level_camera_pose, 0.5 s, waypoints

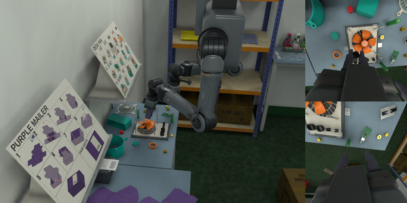R 127 998 1683, 0 100 0, -17 0 99, 54. L -25 996 1521, -19 98 8, 40 1 92, 21. Base. Camera 1134, 0 51 86, 100 0 0
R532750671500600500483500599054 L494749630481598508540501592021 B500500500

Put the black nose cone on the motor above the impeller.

L490758641481598509544500590014
